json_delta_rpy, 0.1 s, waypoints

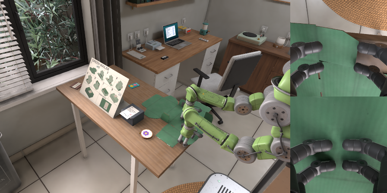R 522 -22 -3, 1 0 -100, -20 98 0, 13, tips 18 -15 127, 18 13 127, -18 13 127, -18 -12 127. L 404 151 11, 0 -21 -98, 0 98 -21, 48, tips 18 34 131, 18 -31 131, -18 -31 130, -18 33 131. Base. Camera 107 973 953, 50 -62 -60, -74 -67 7

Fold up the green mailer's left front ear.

{"right": {"position": {"x": -3.6, "y": -1.5, "z": -11.3}, "rotation": {"roll": 0.0, "pitch": 0.6, "yaw": 0.0}, "grip": 0.07, "thumb": {"thumb_x": 0.0, "thumb_y": 0.8, "thumb_z": 1.4}, "index": {"index_x": 0.0, "index_y": -2.0, "index_z": 1.0}, "middle": {"middle_x": 0.0, "middle_y": -1.0, "middle_z": 1.0}, "ring": {"ring_x": 0.0, "ring_y": 1.6, "ring_z": 0.5}}, "left": {"position": {"x": 0.6, "y": -4.7, "z": 12.3}, "rotation": {"roll": -0.2, "pitch": 0.0, "yaw": 0.1}, "grip": 0.27, "thumb": {"thumb_x": 0.0, "thumb_y": -3.3, "thumb_z": -1.1}, "index": {"index_x": 0.0, "index_y": -0.3, "index_z": 0.2}, "middle": {"middle_x": 0.0, "middle_y": -0.1, "middle_z": -0.1}, "ring": {"ring_x": 0.0, "ring_y": -1.4, "ring_z": -0.4}}, "base": {"forward": -0.1, "left": -0.1, "turn_left": 0.0}}
